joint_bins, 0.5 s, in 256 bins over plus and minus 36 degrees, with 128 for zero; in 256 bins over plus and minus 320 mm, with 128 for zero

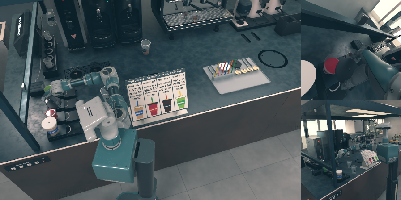R joints 83 71 -91 90 56 -59 58, 598 -435 188, 1 1 -100, 88 -47 0, 85, tips 14 -6 125, 24 94 125, 7 94 126, -10 43 56, -22 42 51. Torso joints 847. Base. Camera -186 501 1438, 9 -64 -77, -99 -13 0

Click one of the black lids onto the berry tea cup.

121 103 129 112 118 126 140 186 128 128 128 128 128 128 128 128 128 128 128 128 128 128 128 128 128 128 128
